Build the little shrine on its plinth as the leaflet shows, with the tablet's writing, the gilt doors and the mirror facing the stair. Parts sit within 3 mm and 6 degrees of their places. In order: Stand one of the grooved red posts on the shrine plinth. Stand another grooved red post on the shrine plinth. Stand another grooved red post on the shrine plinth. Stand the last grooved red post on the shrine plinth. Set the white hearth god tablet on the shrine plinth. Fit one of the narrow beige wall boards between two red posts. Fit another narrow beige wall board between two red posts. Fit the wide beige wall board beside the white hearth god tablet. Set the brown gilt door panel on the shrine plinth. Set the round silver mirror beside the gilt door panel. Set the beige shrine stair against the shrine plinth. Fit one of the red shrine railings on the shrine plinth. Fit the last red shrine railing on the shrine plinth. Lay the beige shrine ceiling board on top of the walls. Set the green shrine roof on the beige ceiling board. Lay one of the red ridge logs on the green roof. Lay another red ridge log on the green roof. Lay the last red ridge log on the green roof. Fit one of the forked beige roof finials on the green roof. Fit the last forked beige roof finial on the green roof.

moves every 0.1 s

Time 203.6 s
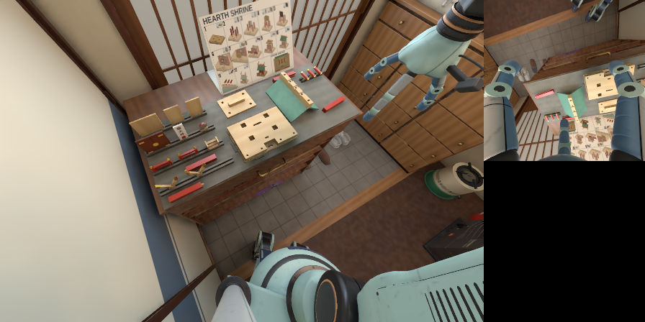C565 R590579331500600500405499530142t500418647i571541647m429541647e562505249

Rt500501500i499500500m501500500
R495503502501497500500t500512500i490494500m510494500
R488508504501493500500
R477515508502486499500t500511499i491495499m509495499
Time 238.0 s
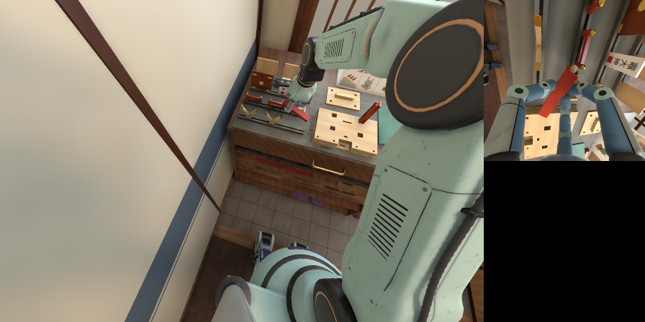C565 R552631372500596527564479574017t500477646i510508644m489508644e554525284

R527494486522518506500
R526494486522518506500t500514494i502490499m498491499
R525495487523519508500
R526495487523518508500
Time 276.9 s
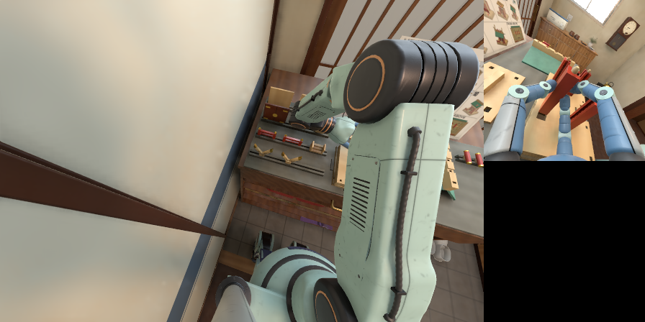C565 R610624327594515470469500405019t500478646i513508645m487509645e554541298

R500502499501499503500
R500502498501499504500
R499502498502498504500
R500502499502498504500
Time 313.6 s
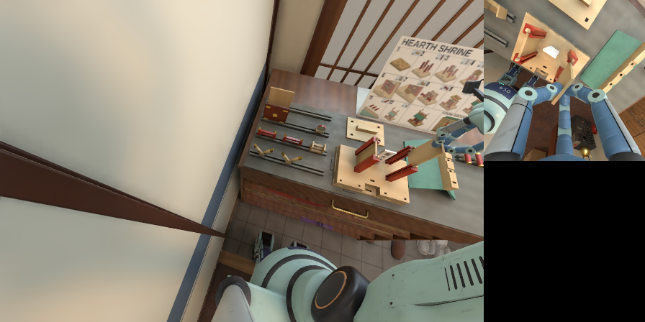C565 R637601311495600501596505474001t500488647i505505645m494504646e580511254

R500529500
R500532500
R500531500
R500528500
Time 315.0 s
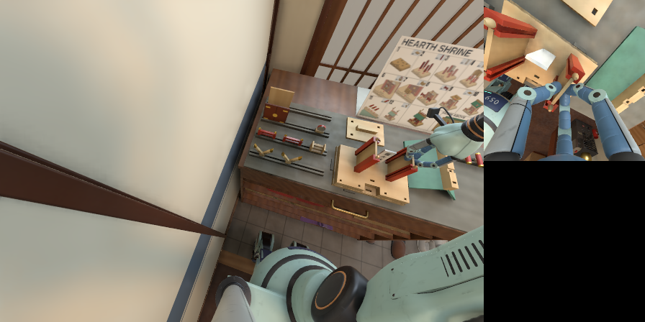C565 R637623311495600501596505474006t500485647i507506645m492505647e585515259

Rt500493499i507503500m492504499
Rt500495500i507503501m492504500
Rt500499500i506502501m494503500
Rt500502500
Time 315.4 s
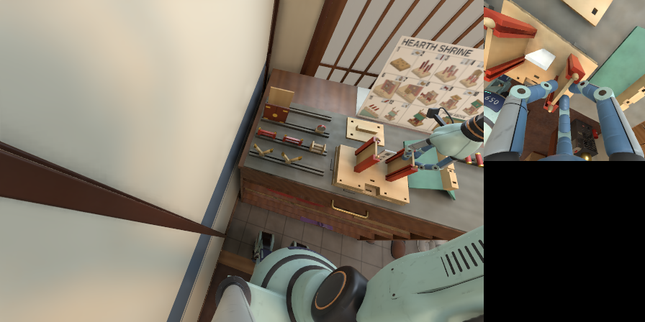C565 R637623311495600501596505474020t500480647i514509646m485509646e585515259

hold
R500499501
hold
R500498500
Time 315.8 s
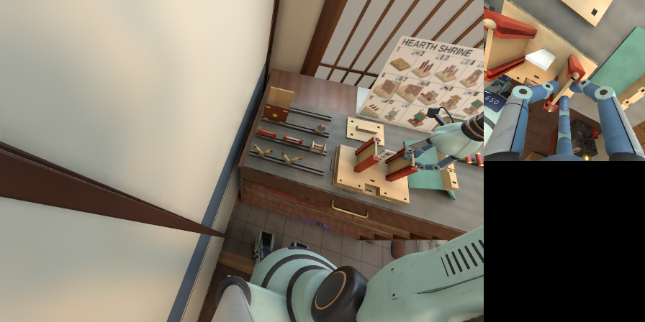C565 R637623311495600501596505474020t500482647i515509646m484509646e585515259

R500492500
R499484501500499500500
R492473507500495500500
R482466515500491500500
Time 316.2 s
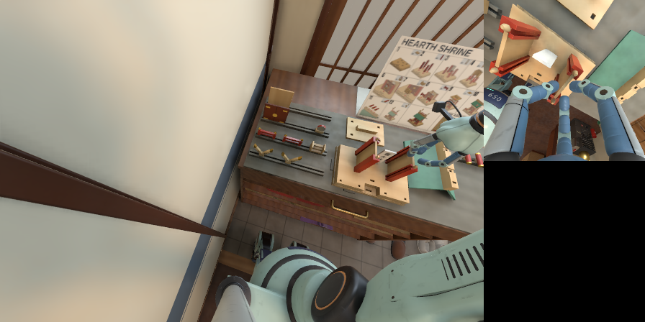C565 R636616312495600501597505477020t500482647i515509646m484509646e582513258

R471476525500487500500
R464492532500483500500
R461499535500481500500
R459500536500480500500
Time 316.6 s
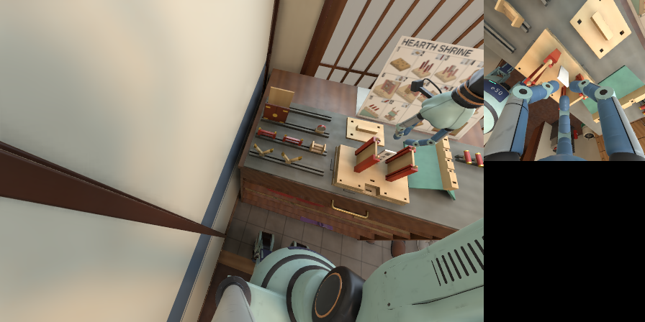C565 R621610325496600500600504501020t500482647i515509646m484509646e576512260

R460501535500481500500
R461502535501481501500
R460504535501481501500
R460505535501481500500
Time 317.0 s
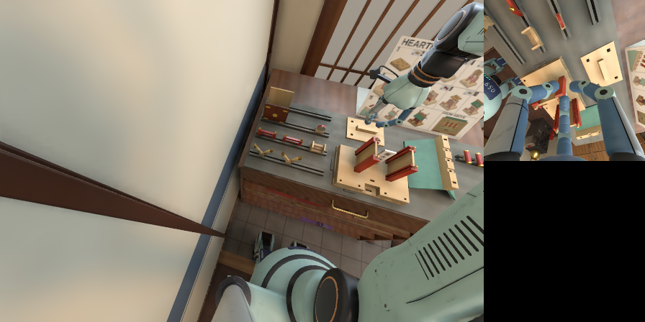C565 R603610340496600499595504530020t500482647i515509646m484509646e572515267

R460506535501482500500
R460507535501482500500
R460507536501482500500
R461506535501482500500
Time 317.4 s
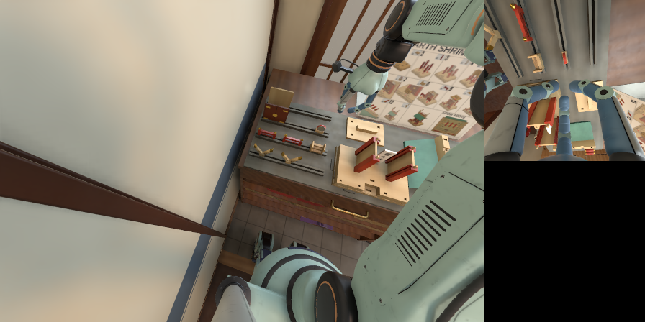C565 R586613356497600498584503555020t500482647i515509646m484509646e567521277

R460506535501481500500
R459507535501481500500
R460507536501482500500
R460506535501482500500
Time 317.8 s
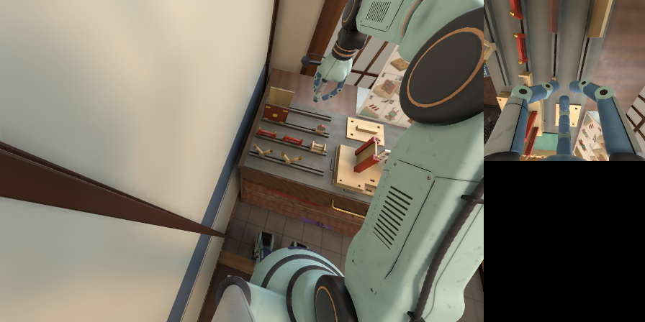C565 R568616371499600498565502576020t500482647i515509646m484509646e561530288

R460506535502482500500
R461507535502483500500
R461509535501483500500
R464511532501484500500
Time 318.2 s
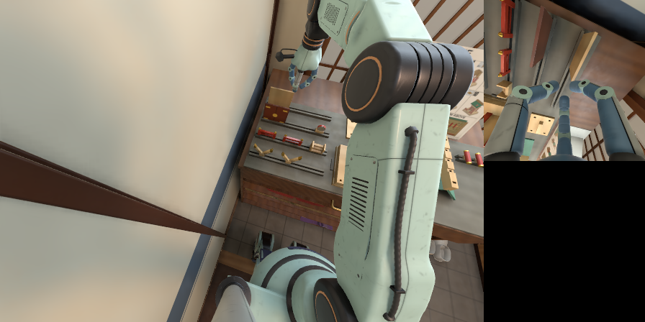C565 R550619386499600499542501591020t500482647i515509646m484509646e553545300

R473514524502488500500
R484514514501493500500
R493508506501497500500
hold
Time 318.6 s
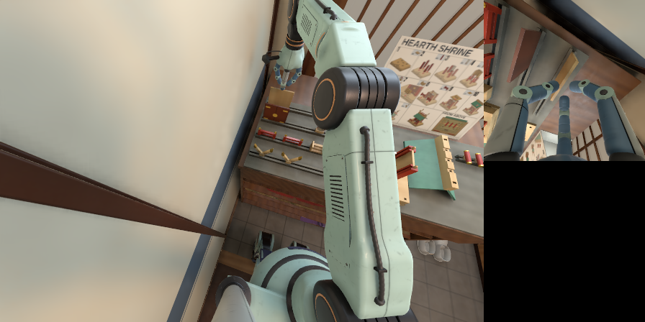C565 R542624393500600500531500595020t500482647i515509646m484509646e549556306

hold
hold
hold
R501508500t500497500i504502500m497502500
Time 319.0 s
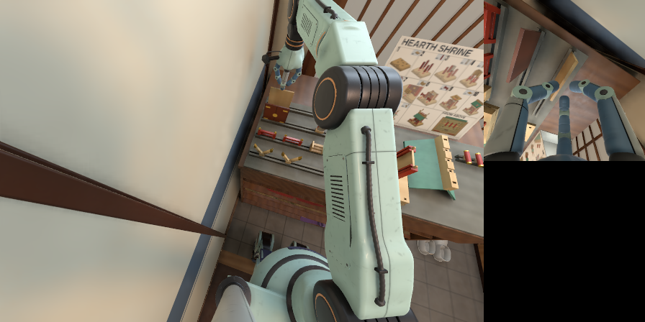C565 R542624393500600500531500595020t500482647i515509646m484509646e549556306

R501515500
R501516500t500497500
R500513500
R500508499
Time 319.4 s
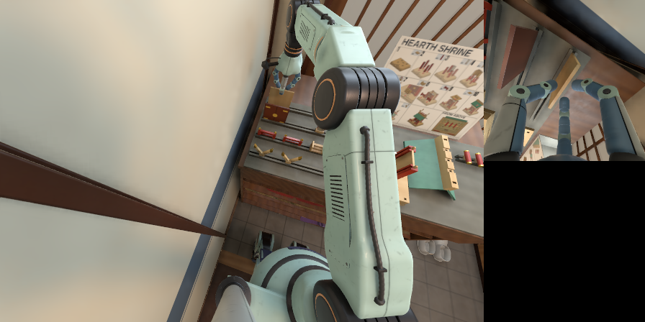C565 R542630393500600500531500595027t500479647i519511646m481511646e549557306

hold
hold
hold
Rt500505500i496498500m504498500
hold
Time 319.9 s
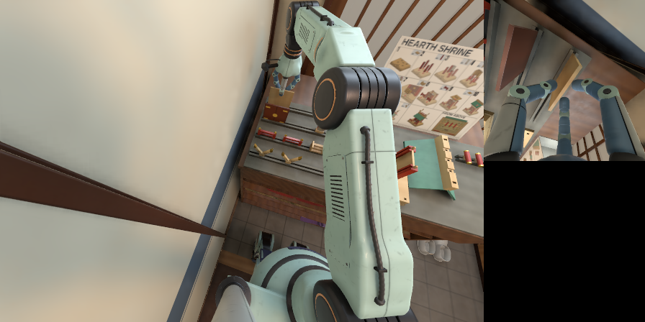C565 R542631393500600501531500595026t500479647i518511646m482511646e549556306

Rt500505500i496498500m504498500
Rt500505500i496497500m504497500
Rt500505500i496497500m504497500
Rt500505500i496497500m504497500
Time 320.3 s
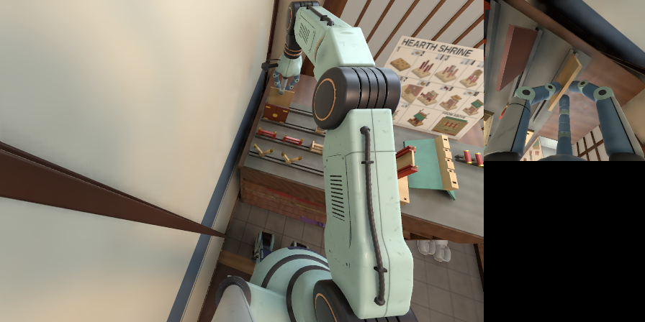C565 R542631393500600501531500595014t500486647i514508647m486508647e549556306

Rt500505500i496498500m504497500
Rt500500499i496497500m501500500
Ri495497500
Rt500499499i495496499m499500499
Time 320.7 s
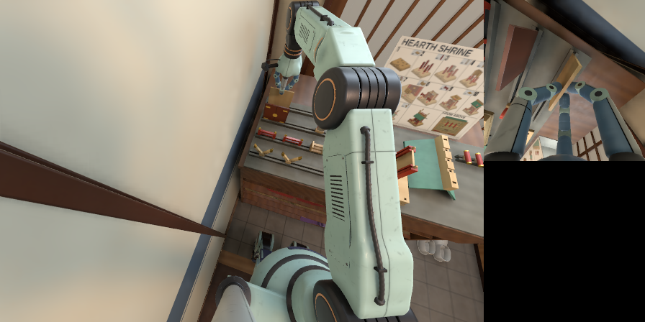C565 R542631393500600501531500595010t500486647i510506647m488507647e549556306

Rt500506498i496497497m505496497
Rt500513495i490493493m513492493
Rt500518491i485490488m519489488
Rt500517491i485488488m517489489
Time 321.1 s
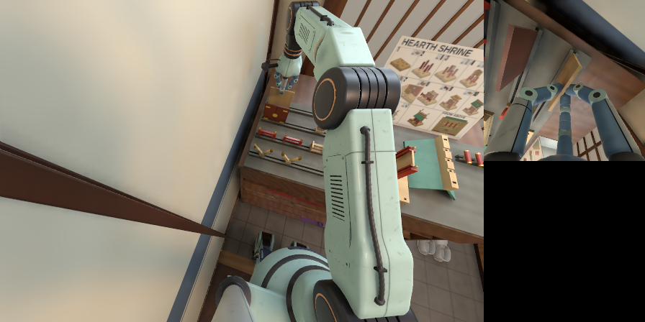C565 R542631393500600500531500595003t500489646i506506645m494506645e549556306

Rm513488490
Rt500517491
Ri486487489
Rt500516491
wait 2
Ri487487489m512487491
hold
R500499500
R500493501i488486489m511487490
R502485499501501500500
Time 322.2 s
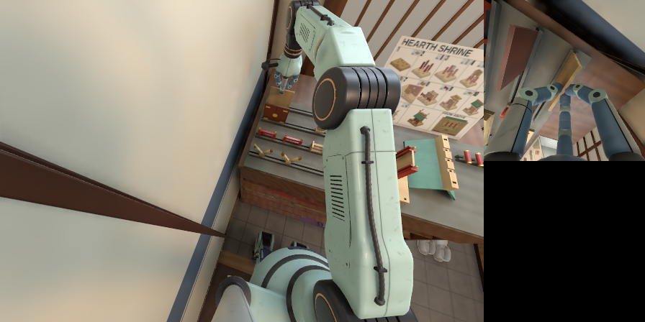C565 R542630393500600500531500595002t500489646i506505645m494505645e549556306

R509482491501510500500
R518483484500520501500
R525485479500526501500t500517490i489486490m510487491
R527487477500528500500
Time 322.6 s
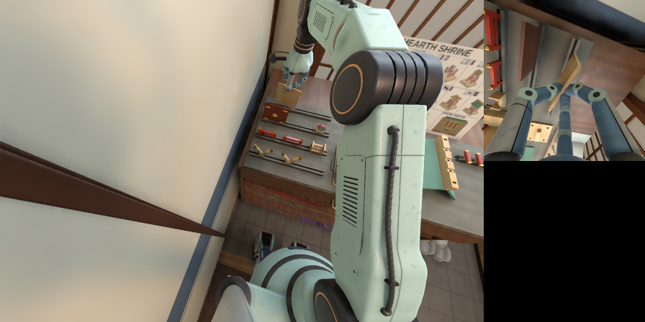C565 R549623387499600502554499584002t500488647i506504645m494505644e553545300

R526488477499529500500
R526488476499530501500
R527488477500529501500t500518490m509486491
R527488476500529500500
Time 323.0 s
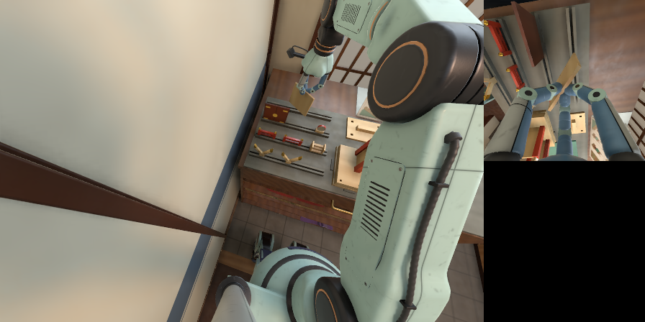C565 R561617377499600502585500553002t500488647i506504645m494504644e558533291

R526488477500529500500
R527488477499529500500i490486491m508486492
R527488477499529501500
R526488477500529501500
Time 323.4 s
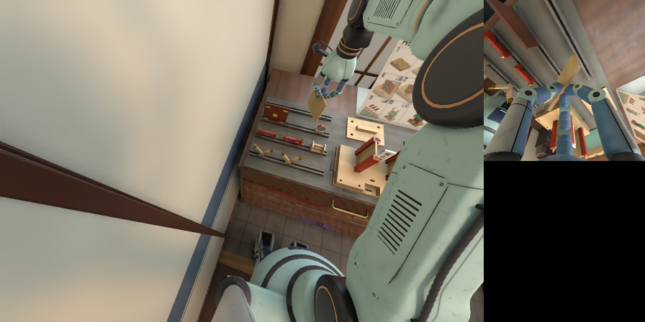C565 R573612367499600502599501511002t500488647i506504645m494504644e563524282

R526488477500529500500
R526488477500529500500
R526488477500529500500i491486491m507486492
R526489477499529501500
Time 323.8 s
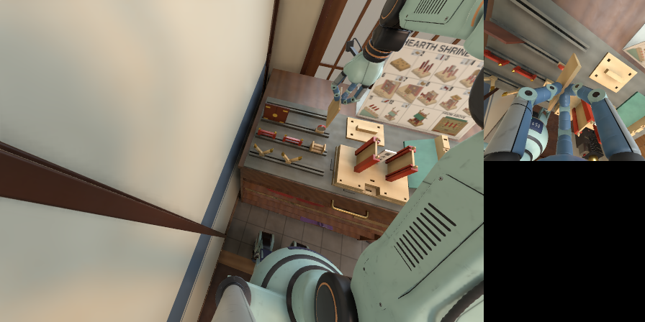C565 R585607357499600503594502466002t500488647i506504645m494504644e566518273

R526489477499529501500
R526488478500529500500
R526488478500529500500t501519489i492486492
R526488477500529500500
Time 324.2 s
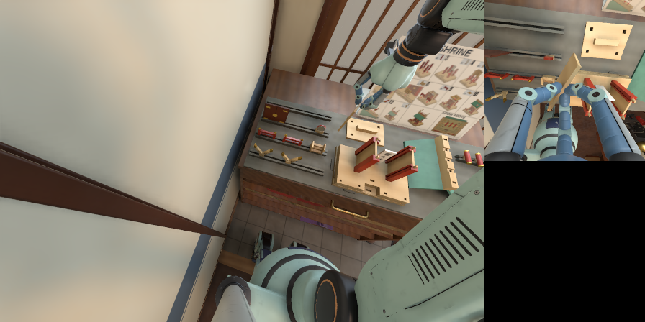C565 R596602347499600504570503429002t500488647i506504645m494504644e568514266

R527488477500529500500
R526489477500529501500t501519489m506485493
R526488478500529501500
R526488477500529500500
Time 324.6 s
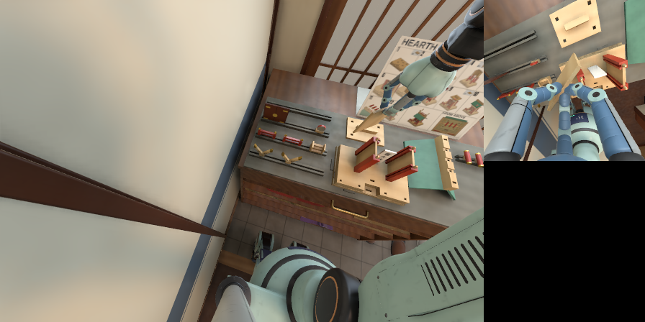C565 R608596337499600505532505405002t500488647i506504645m494504645e570510259

R526489477500528500500t500517491i484490488m515491489
R526489477500529500500
R526491478500529501500
R525495479500527501500
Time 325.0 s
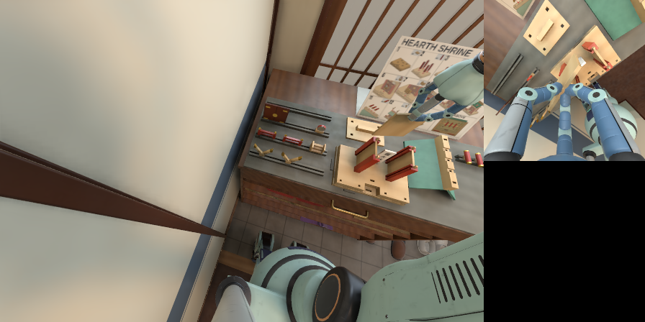C565 R620592327500600505489505401002t500488646i506505645m495505644e571508254

R518501485500520500500
R510505492500511499500
R504504497500505499500
hold
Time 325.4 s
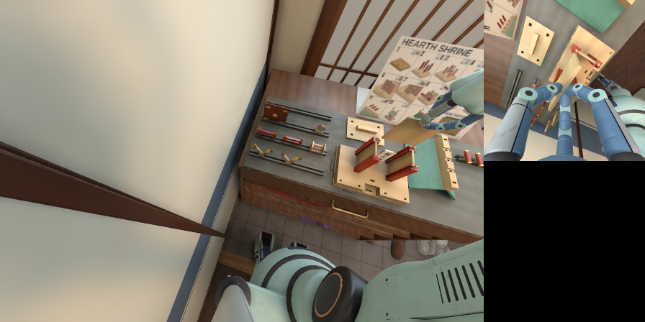C565 R625593323501600506469506405002t500488646i506505645m495505644e572508253

hold
hold
hold
R500503500500500501500
R500505500
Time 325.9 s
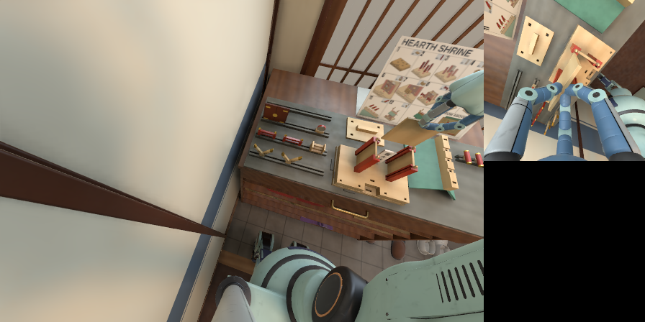C565 R625594323501600505469505405002t500488646i506505645m495505644e572508253

R501505499
R501505499501501501500
R500506500
R500506500
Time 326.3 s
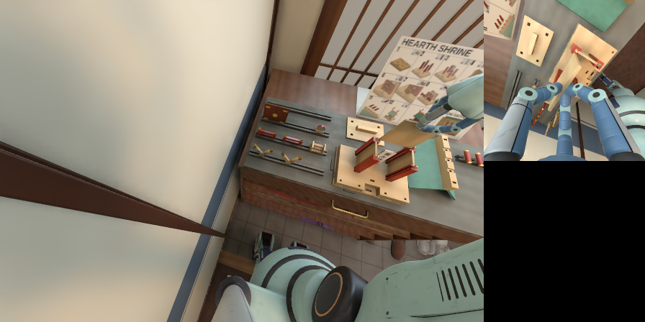C565 R625596322500600506468506406002t500488646i506505645m495505644e573508253

R499505500
R500504500
R500503500
hold
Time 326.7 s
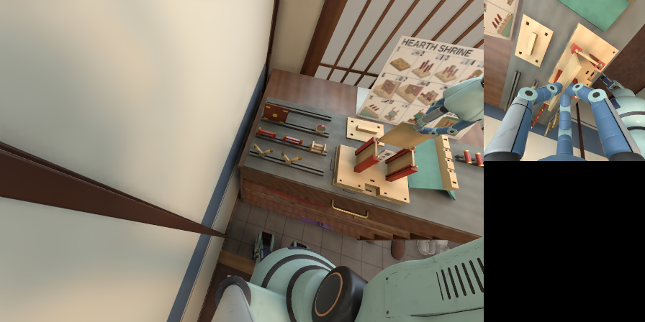C565 R625598322500600506468506406002t500488646i506505645m495505644e573509253

hold
hold
R500507500
R500516500
R500524500
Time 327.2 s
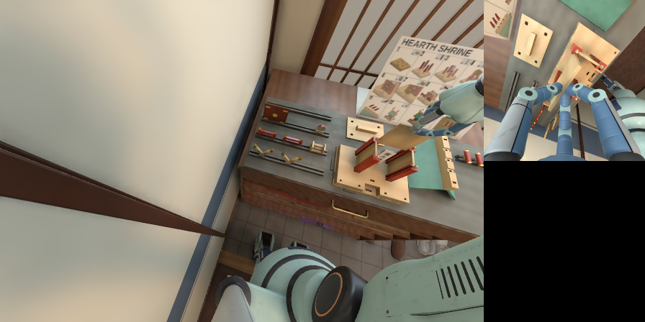C565 R625601322500600506468506406002t500488646i506505645m495505644e574509254

R500529500
R500531500
R500531500
R500528500
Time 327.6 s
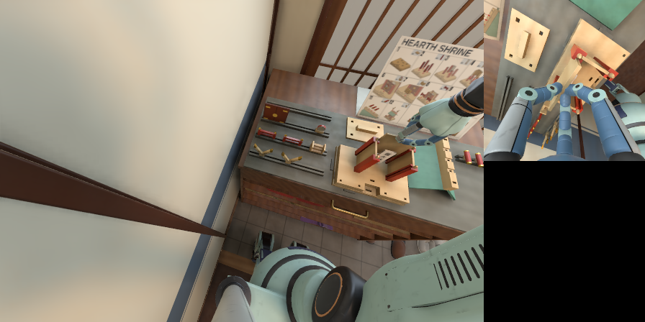C565 R625614322500600506468506406002t500488646i506505645m495505644e577512258

R501524500
R501517500
R500510500
hold
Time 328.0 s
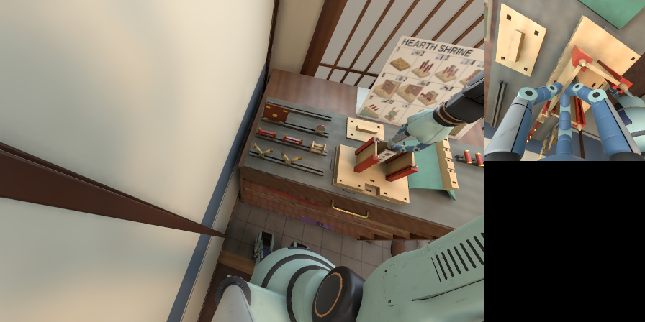C565 R626622322500600506468506406002t500488646i506505645m495505644e579514261

hold
R500500500
hold
Rt500513493i488492491m511492492
Rt500504498i496497497m504497497
Rt500499500i501500500m499501500
Rt500497500i503501500m497501500
Rt500496500i503502500m497502500
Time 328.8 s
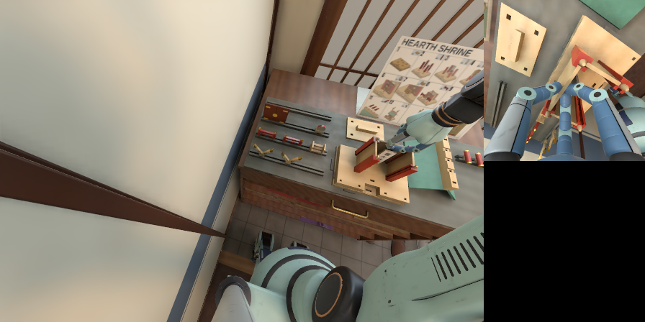C565 R626622322500600506468506406005t500487647i507506645m493506645e579514261

hold
hold
Rt500500499i503501501m497501501
Rt500501500i504501501m496501502
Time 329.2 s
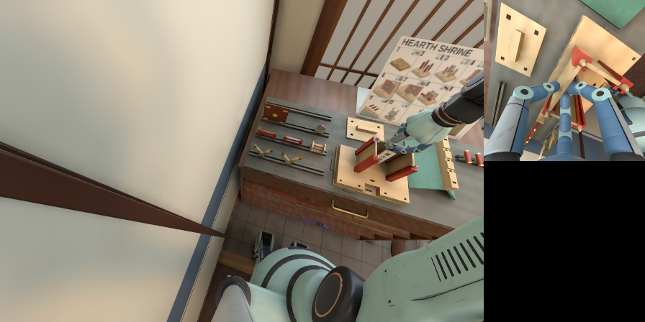C565 R626622322500600506468506406012t500484646i510508646m490508645e579514261

hold
R500499500m497500501
Ri502500500
R500499500
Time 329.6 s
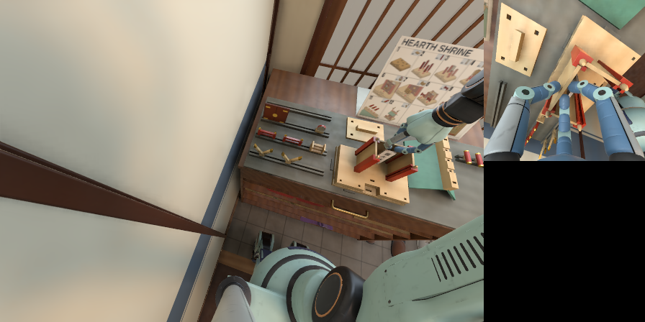C565 R626622322500600506468506406015t500484647i514508646m487508646e579513261

R500496500t500499500
R500492500
R500491499
R500491499
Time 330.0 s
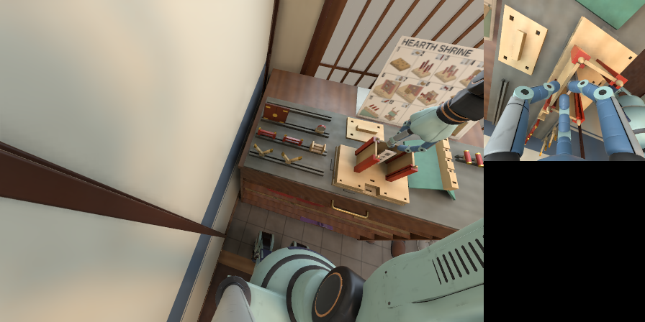C565 R625619322500600506468506406016t500483647i514508646m487508646e578513260

hold
R501498500
hold
R500500500
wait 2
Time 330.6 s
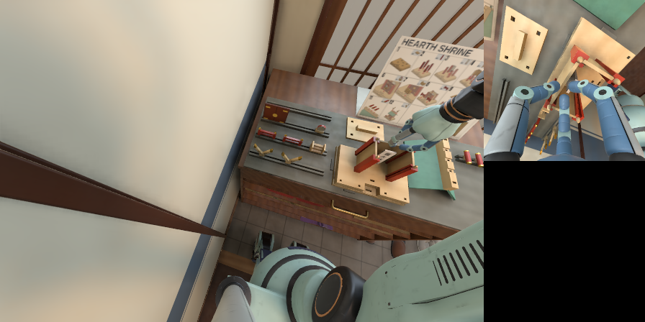C565 R626618322500600506468506406016t500483647i514508646m487508646e578512259

R495496503500495500500t500494500i506503500m494504500
R489492507499488500500
R481489511499480499500
R474490514500474499500
